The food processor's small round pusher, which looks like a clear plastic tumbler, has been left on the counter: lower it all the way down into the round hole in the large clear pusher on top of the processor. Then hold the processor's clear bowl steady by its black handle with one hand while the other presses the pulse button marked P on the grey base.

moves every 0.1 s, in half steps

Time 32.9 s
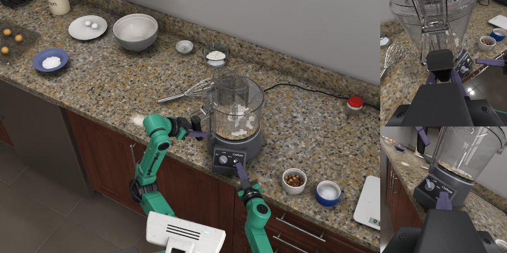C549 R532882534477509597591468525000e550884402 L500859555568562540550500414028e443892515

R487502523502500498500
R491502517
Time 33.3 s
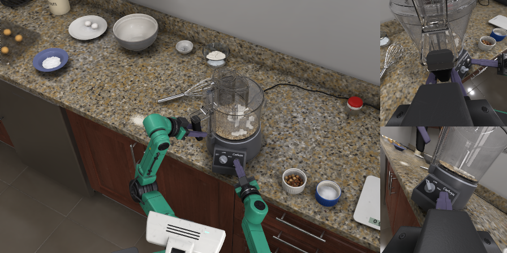C549 R530884539477508597591467525000e546885406 L500859555568562540550500414028e443892515

R503510512e489502515
R501510510e493498510
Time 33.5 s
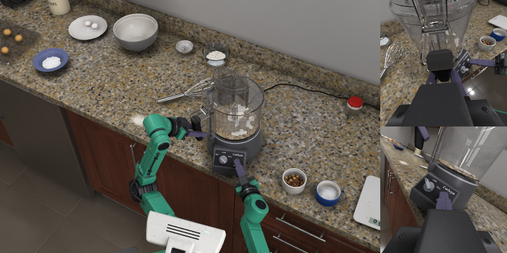C549 R531885540476508597591467525000e545885408 L500859555568562540550500414028e443892515

R498506504
hold
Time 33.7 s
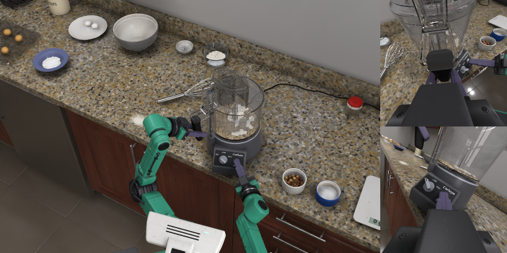C549 R531885540476507597591467525000e545885408 L500859555568562540550500414028e443892515

R500506502
hold
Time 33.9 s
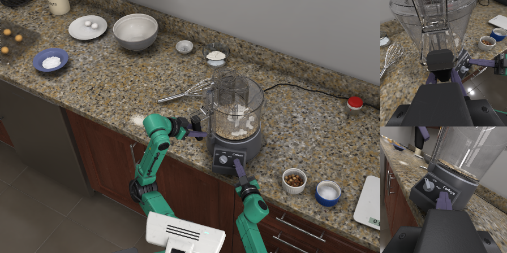C549 R531885540476507597591467525000e545885408 L500859555568562540550500414028e443892515

hold
hold
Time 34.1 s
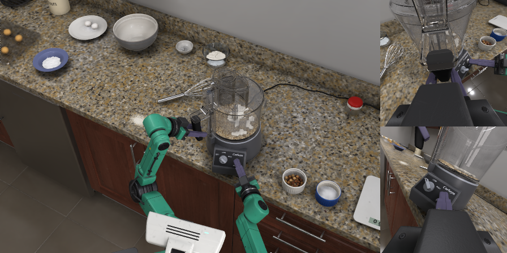C549 R531885540476507597591467525000e545885408 L500859555568562540550500414028e443892515

hold
hold
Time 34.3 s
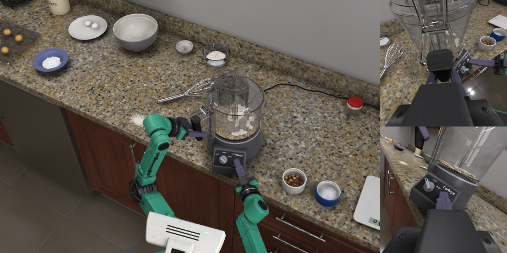C549 R531885540476507597591467525000e545885408 L500859555568562540550500414028e443892515

hold
hold
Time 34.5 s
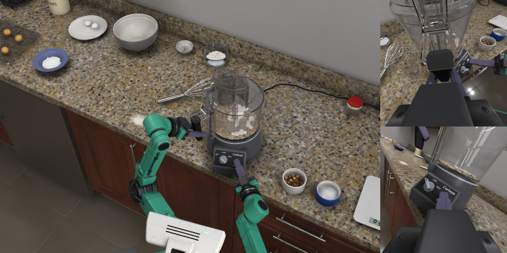C549 R531885540476507597591467525000e545885408 L500859555568562540550500414028e443892515

hold
hold
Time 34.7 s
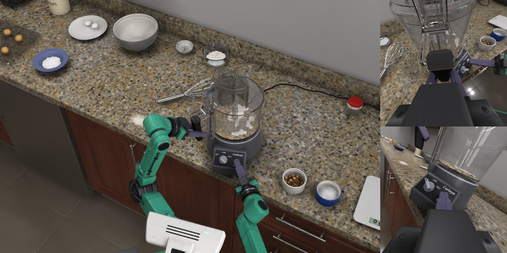C549 R531885540476507597591467525000e545885408 L500859555568562540550500414028e443892515

hold
hold
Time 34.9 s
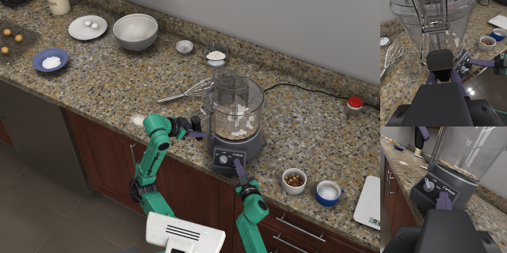C549 R531885540476507597591467525000e545885408 L500859555568562540550500414028e443892515

hold
hold
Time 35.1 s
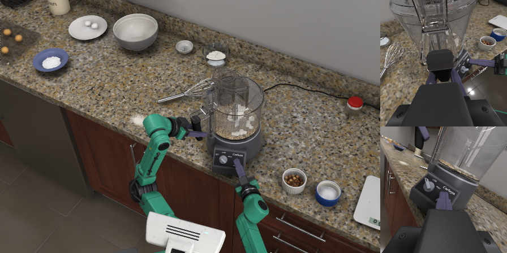C549 R531885540476507597591467525000e545885408 L500859555568562540550500414028e443892515

hold
hold
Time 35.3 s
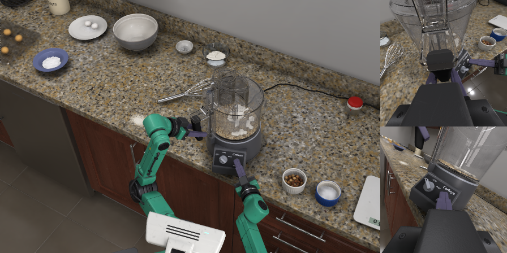C549 R531885540476507597591467525000e545885408 L500859555568562540550500414028e443892515

hold
hold
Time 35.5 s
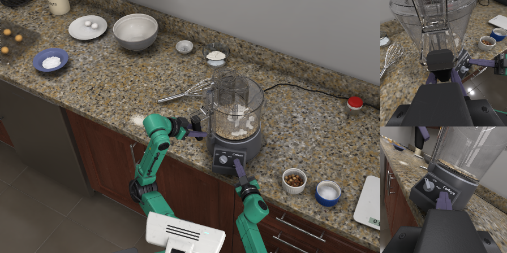C549 R531885540476507597591467525000e545885408 L500859555568562540550500414028e443892515

hold
hold
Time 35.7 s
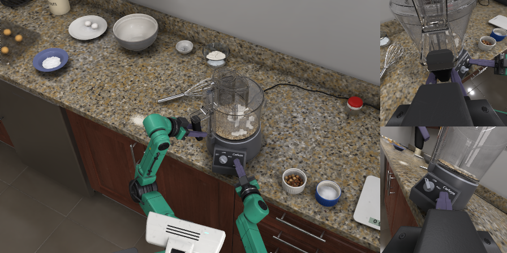C549 R531885540476507597591467525000e545885408 L500859555568562540550500414028e443892515

R498494492
R497484478
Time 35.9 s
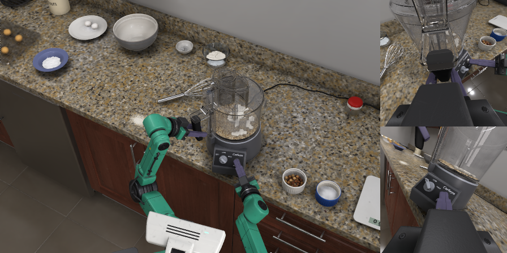C549 R530884539477508597591467525000e545885407 L500859555568562540550500414028e443892515

R500476458
R503476442
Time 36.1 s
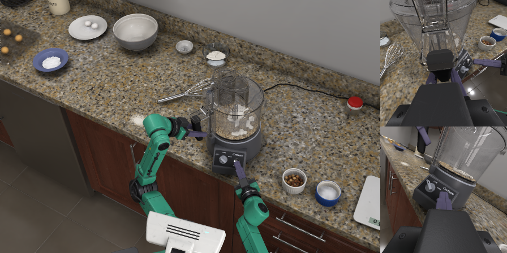C549 R531882534477508597591467524000e548885404 L500859555568562540550500414028e443892515

R508480433
R510484429 L498498498500500500540
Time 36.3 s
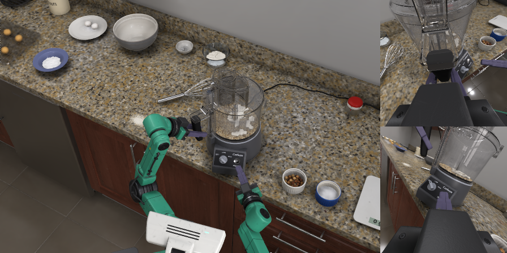C549 R532880527477508597591467524000e553886397 L500859555568562540550500414028e443892515

R510490435500498500500 L498498498500500500540
R507492450 L498498498500500500540
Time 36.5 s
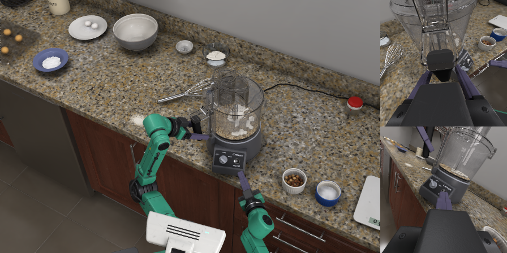C549 R533879520477508597591467524000e556886391 L500859555568562540550500414068e443892515

R502494470 L500498496500500500522
R499496488500498500540 L498498496
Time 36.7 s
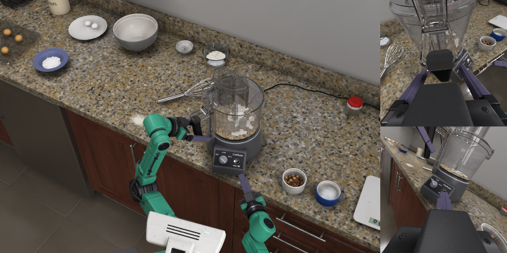C549 R534879518477508597591467525000e557886388 L500859555568562540550500414080e443892515

R498498496500498500540 L485496491e492502494
R500498498500500500540 L473494481e479498487
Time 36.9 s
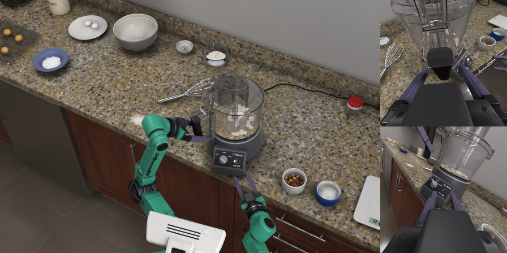C549 R534879518476508597591467525043e558885387 L498858554568562540550500414080e442892515

R498498496500500500540 L458490468e469498480
R498498496502500500537 L446488461e462496474
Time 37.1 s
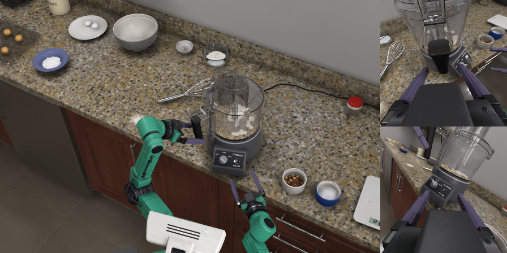C549 R534879518476508597591467525080e558885387 L493857551568562540551500414080e439892512

L444488461e460494470
L450490465e464494470
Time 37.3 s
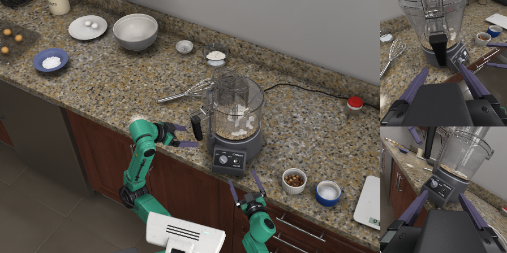C549 R534879518476508597591467525080e558886387 L487856547568562540551500414080e435891509

L471494478e477494479
L489496491
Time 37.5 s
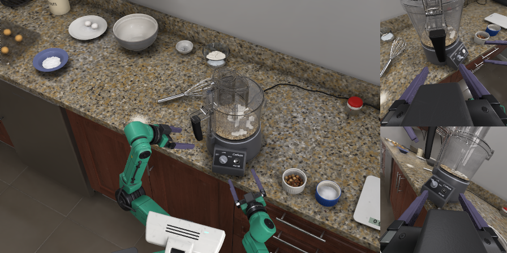C549 R533879518476508597591467525080e558886387 L485856545568562540551500414080e432891507

hold
hold
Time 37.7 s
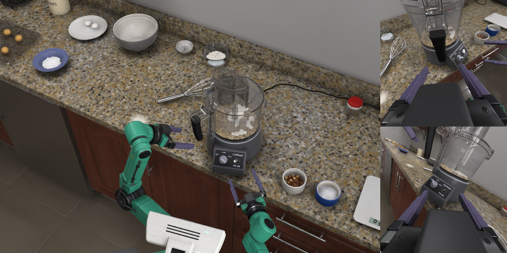C549 R534879518476508597591467525080e558886387 L485856545568562540551500414080e432890506

hold
hold
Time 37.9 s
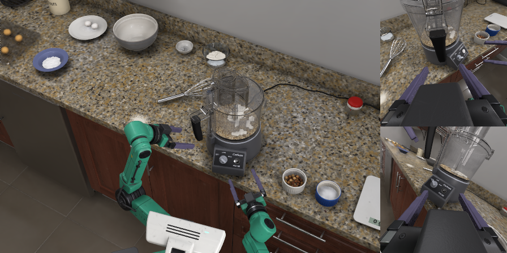C549 R534879518476508597591467525080e558886387 L485856545568562540550500414080e432890507

hold
hold
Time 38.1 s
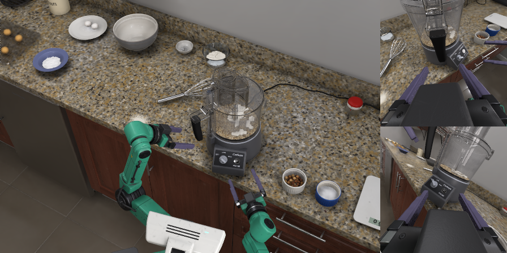C549 R534879518476508597591467525080e558886387 L485856545568562540550500414080e432890507

hold
hold
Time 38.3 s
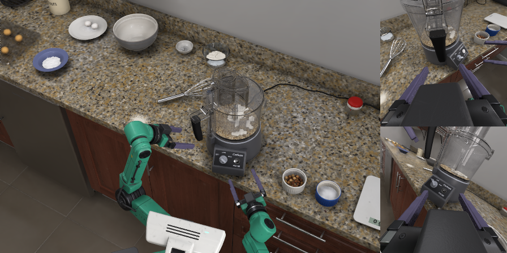C549 R534879518476508597591467525080e558886387 L485856545568562540550500414080e432890507

hold
hold
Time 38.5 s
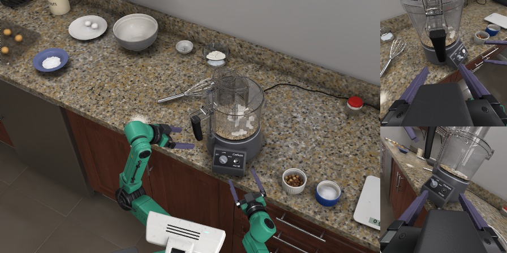C549 R534879518476508597591467525080e558886387 L485856545568562540550500414080e432890507

done
